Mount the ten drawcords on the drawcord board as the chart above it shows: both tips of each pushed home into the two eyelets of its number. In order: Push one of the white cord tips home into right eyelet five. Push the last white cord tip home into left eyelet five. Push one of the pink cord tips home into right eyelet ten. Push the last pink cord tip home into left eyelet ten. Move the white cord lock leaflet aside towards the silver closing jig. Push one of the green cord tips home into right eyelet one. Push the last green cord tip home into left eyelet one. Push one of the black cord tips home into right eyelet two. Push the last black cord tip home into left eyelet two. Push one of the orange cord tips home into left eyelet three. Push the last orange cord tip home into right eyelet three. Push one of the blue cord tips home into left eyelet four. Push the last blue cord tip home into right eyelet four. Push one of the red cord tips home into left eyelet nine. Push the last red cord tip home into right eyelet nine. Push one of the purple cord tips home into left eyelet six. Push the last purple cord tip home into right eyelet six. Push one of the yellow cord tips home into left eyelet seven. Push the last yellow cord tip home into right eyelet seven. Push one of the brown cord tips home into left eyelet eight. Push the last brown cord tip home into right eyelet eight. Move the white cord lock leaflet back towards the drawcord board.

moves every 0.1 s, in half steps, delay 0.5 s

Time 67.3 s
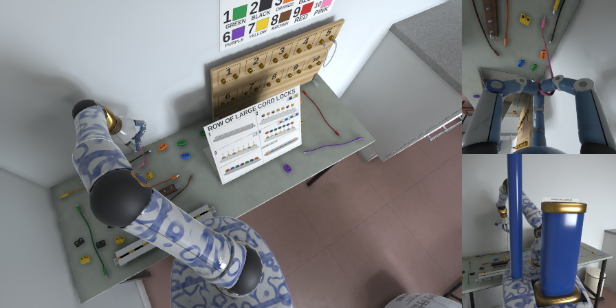C566 R424696346514596524486478596007t500490631i512505632m490505632e459605269

R498494498
hold
R500500500500500500500
hold
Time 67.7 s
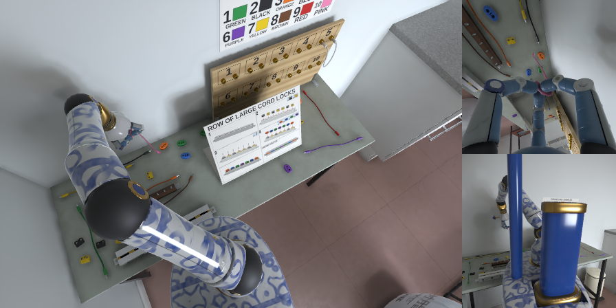C566 R421689345509596526535473589008t500489631i512505632m490505632e459603265

hold
B501496500
B502490500
B503482500
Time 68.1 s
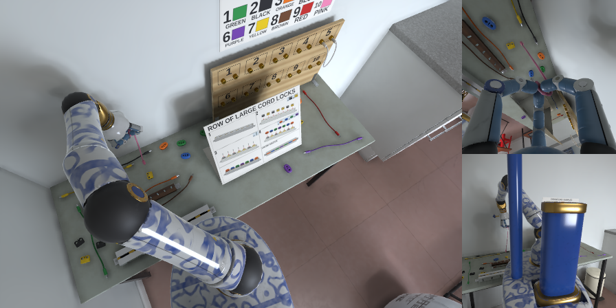C566 R421688345509596526541473587008t500489631i512505632m490505632e459603264

Ri489498492 B504474500
B506467500
B508460499
B509453499
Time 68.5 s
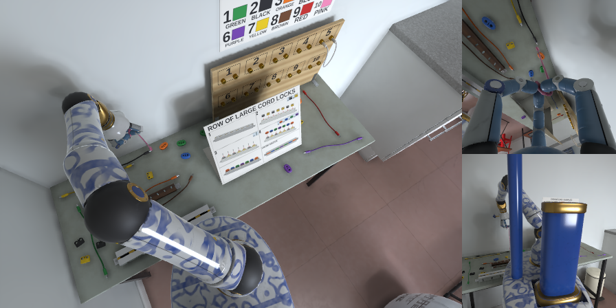C566 R422688345509596526541473587008t500489631i512505632m490505632e461603265

B509447500
B510442500
B511438500
B512434499
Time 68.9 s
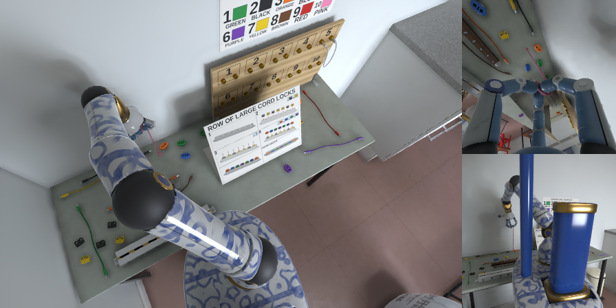C566 R434688352509596526541473587008t500489631i512505632m490505632e473603272

Ri488499492 B512431499
B513429500
B513428500
B513428499
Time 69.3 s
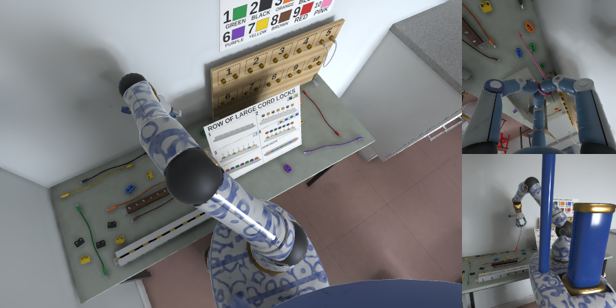C566 R456688363509596526541473587008t500489631i512505632m490505632e494603283

B513427499
B513429500
B513431500
B512434499
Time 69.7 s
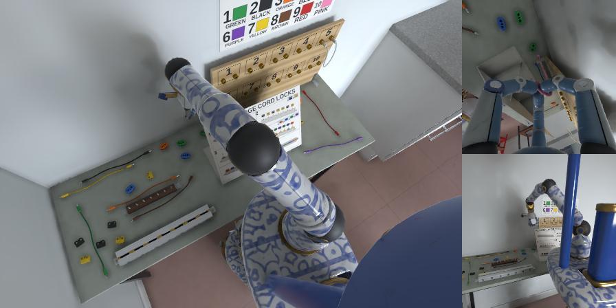C566 R483688378509596526541473587008t500489631i512505632m490505632e521603297

B511438499
B510443500
B509448500
B508453500
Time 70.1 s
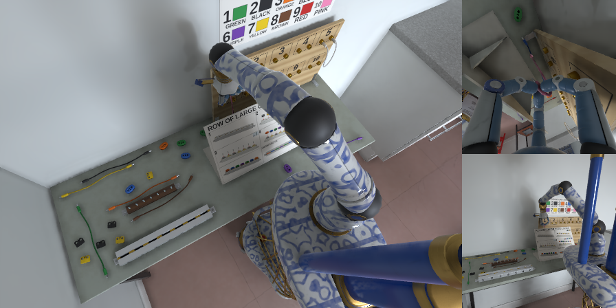C566 R510688392509596526541473587008t500489631i512505632m490505632e548603312

B507460499
B506468499
B505475500
B504482500
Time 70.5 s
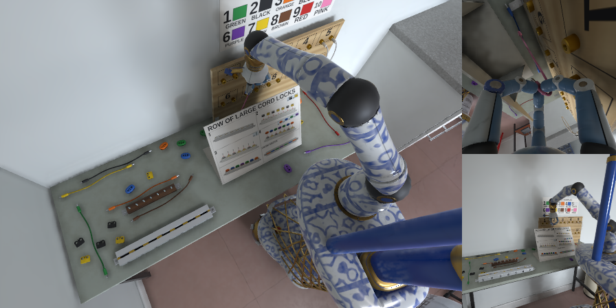C566 R532688404509596526541473587008t500489631i512505632m490505632e570603323

B502489500
hold
hold
hold
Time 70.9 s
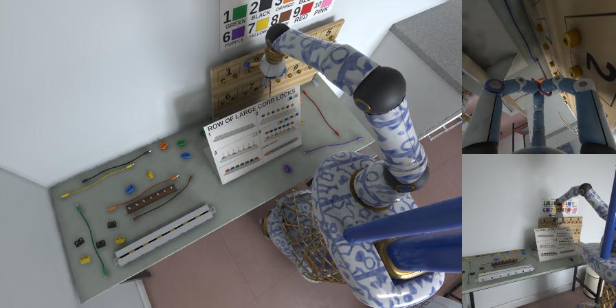C566 R546688411509596526542473587008t500489631i512505632m490505632e583603330

hold
hold
hold
hold
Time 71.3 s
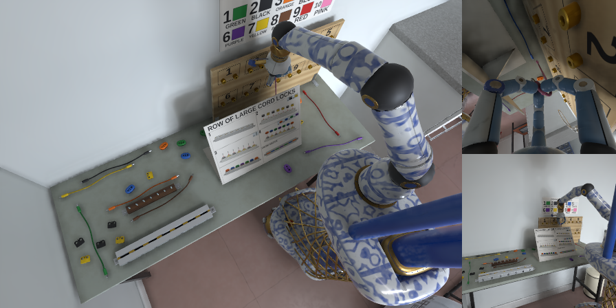C566 R548688412509596526542473587008t500489631i512505632m490505632e586603332

R506500499501508504500
R514500500503518508500
R526498500504532514500
R536498501505546519500
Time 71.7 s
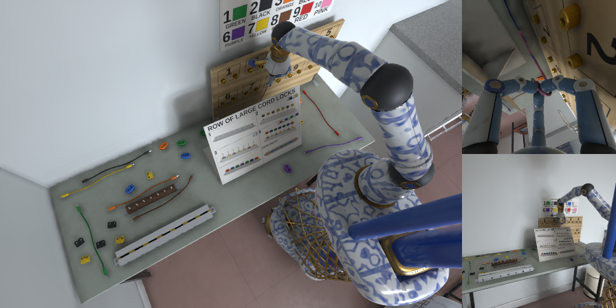C566 R548688412509596526542473587008t500489631i512505632m490505632e586603332

R549500501506564525500
R559500499505578532500
R564498499503586536500
R567498500504588538500
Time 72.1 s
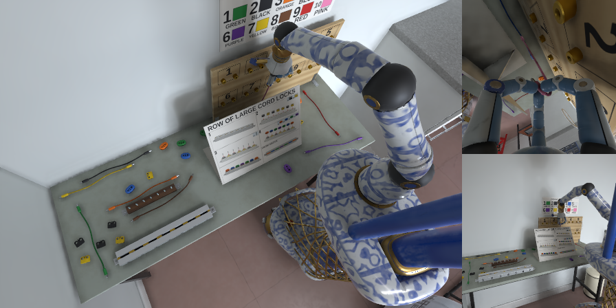C566 R551688412507596526554474580008t500489631i512505632m490505632e587601330

R567500500502588538500
R567500500498588539500
R569500500496588539500
R569500500494586539500e529484490
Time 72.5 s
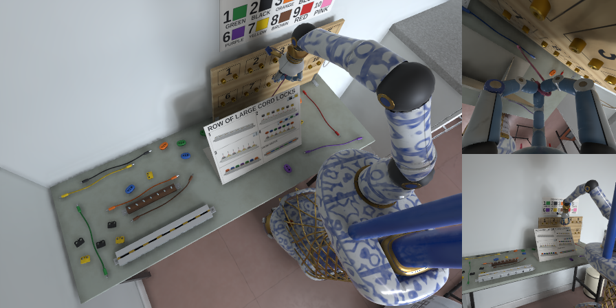C566 R562688412500596528591489539008t500489631i512505632m490505632e593596326

R567500502494584539500
R568504506491578538500
R570512510491564536500
R573520518495550533500
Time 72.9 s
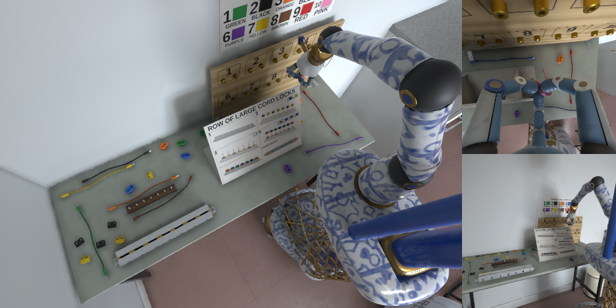C566 R576688413491595530596517476008t500489631i512505632m490505632e601591324

R577530527498534531500
R578538535500520528500
R581544541504510526500
R583548542506506525500
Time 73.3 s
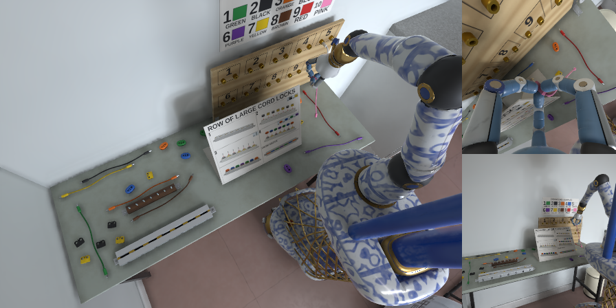C566 R590689414482593532560537429008t500489632i512505632m490505632e608588325

R583550542508504525500e514538597
R583550542508502525500i489498493
R581550543506502525500
R581550545506502525500
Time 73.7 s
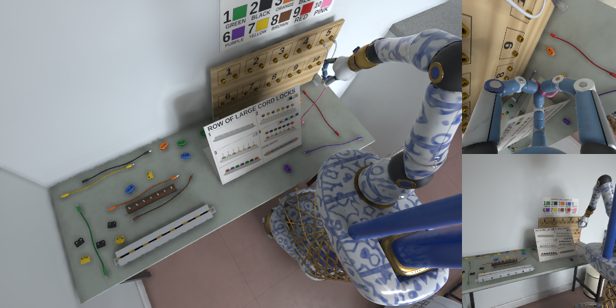C566 R606697421469588536537546419008t500488632i512505632m490505632e615589337

R575548546505502523500
R564546549503502522500
R541540557503502520500
R515534562502502514500e526566555
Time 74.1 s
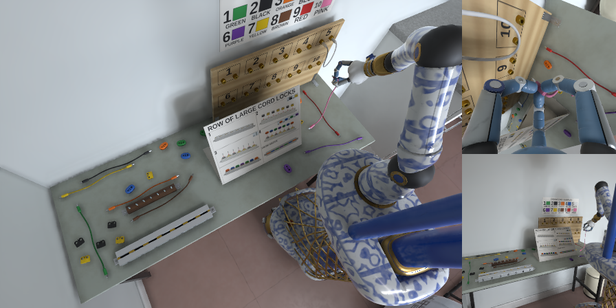C566 R623707430455580540524554420008t500488632i512506632m490505632e620598358

R485526563501500508500e502552538
R458520559501500504500
R442514547501500504500
R436508534
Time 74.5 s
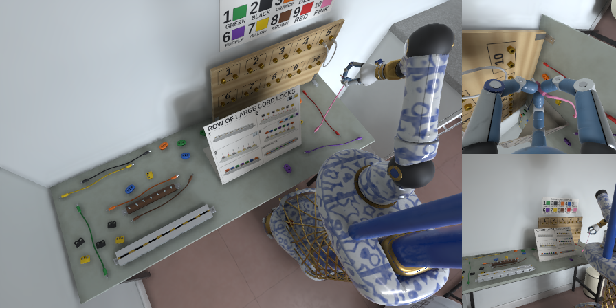C566 R636716441444570543513559421008t500488632i512505632m490505632e630613376

R439506523
R448506516500498502500
R464506513
R477504511
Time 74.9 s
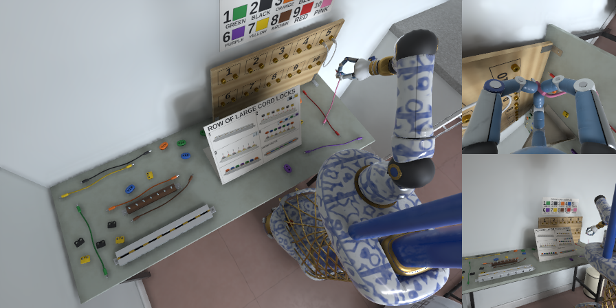C566 R630721453440568543510560420008t500488632i512505632m490505632e630621382

R487502508
R493502505
hold
hold
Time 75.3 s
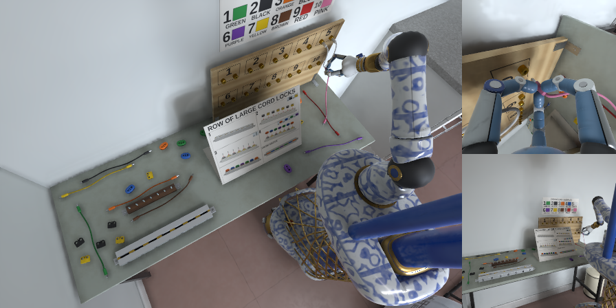C566 R620722457439567543510560420008t500488632i512506632m490505632e626623382

hold
hold
hold
R500498502500500502500
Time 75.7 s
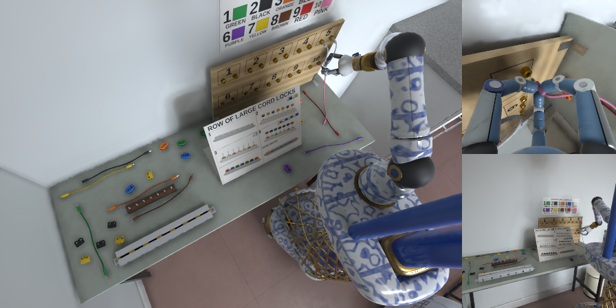C566 R618723458439567543510560420008t500488632i512506632m490505632e625624382

hold
hold
hold
hold
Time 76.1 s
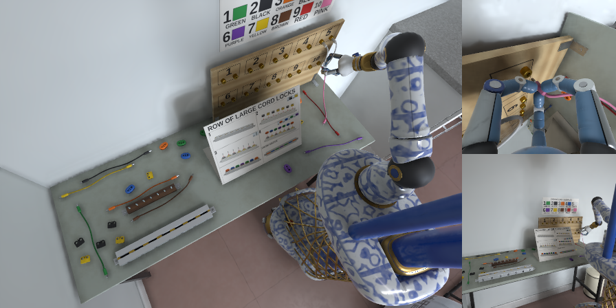C566 R618723458439567543510560420008t500488632i512506632m490505632e625624382

hold
hold
R500500502
R497500505
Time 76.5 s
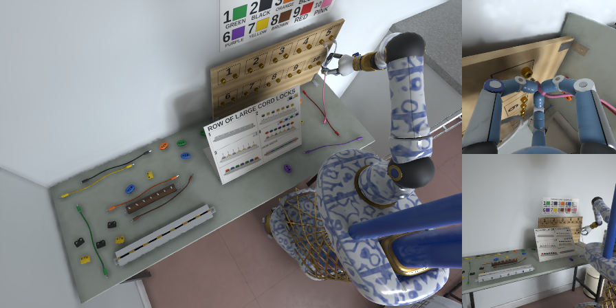C566 R618723458439566543509560420008t500488632i512506632m490505632e625624382

R495500507
R493500509502502498500
R496500511
R495500509500500500500
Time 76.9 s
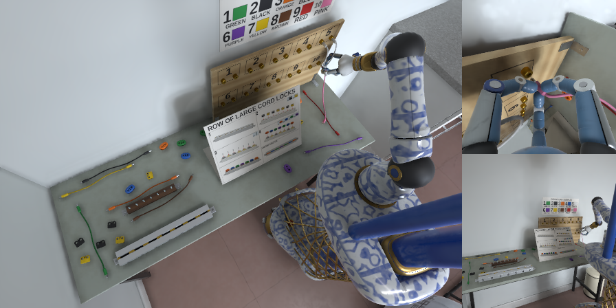C566 R618723459439566543509560421008t500488632i512506632m490505632e625624382

R495500509
R494500511
R494500511
R495500509
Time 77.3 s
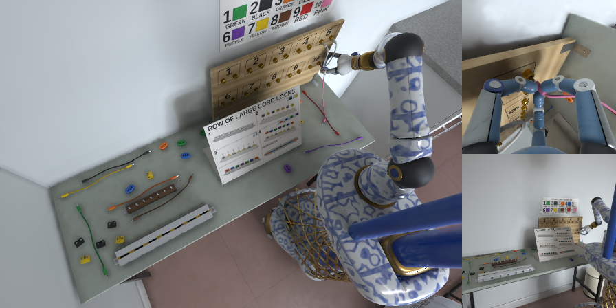C566 R617723460440567544509560421008t500488632i512506632m490505632e624625383

R497500507e492506501
Ri489496492
Rt500504497i492495495m508494495
R497498505
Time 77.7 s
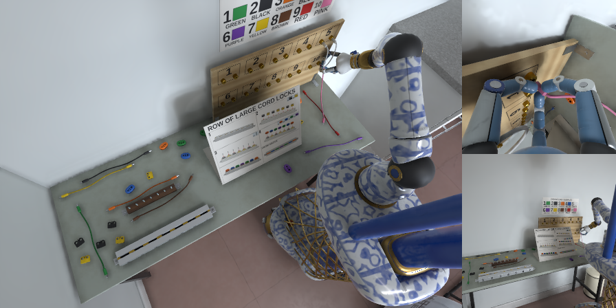C566 R616723462439567543509560420009t500489632i512507632m490507632e625626383

Rt500503498i493496496m507495496
R498500502t500499500i497499498m503498498
R500500498t500497502i500501500m500501500
Rt500496502i501501500m499501500
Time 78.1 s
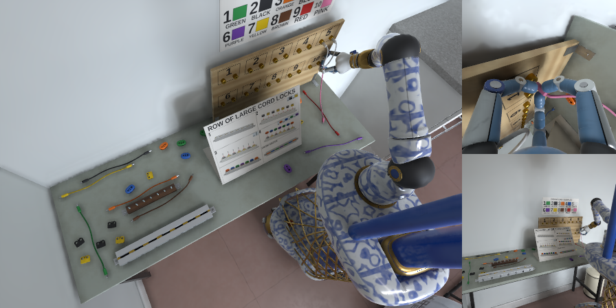C566 R616723462439567543509560420009t500489632i512507632m490507632e624626383

Rt500496502i502502500m498502500
R500500498504502501500t500496501i502502500m498502500
R500502498511506504500t500494500i504503500m496503500
R501504496520510509500t500495500
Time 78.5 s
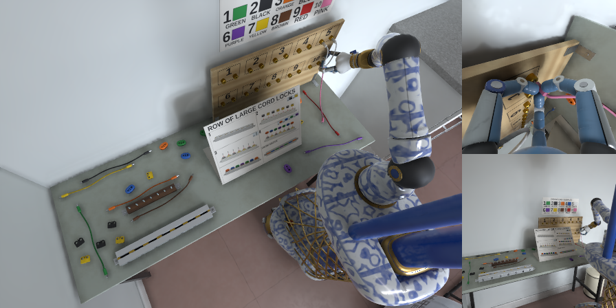C566 R616723462439566543509560421008t500490630i512506632m489506632e624626383

R501506494526514514500m497501500
R503506493529516518500i501500500
R503506495531516518500m499500500
R503504495526514514500e504522512
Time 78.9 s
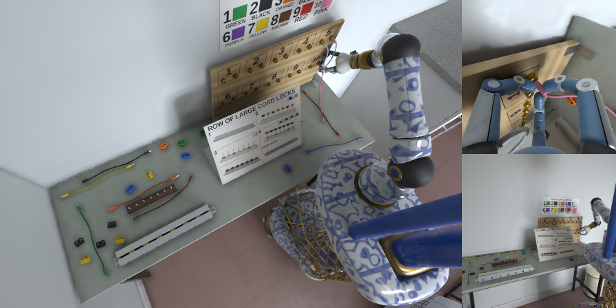C566 R616723462439564547507563423016t500485632i514508632m487508632e624625383

R501502496518510512500
R500502498509504507500
R500502500505502503500
R500500500
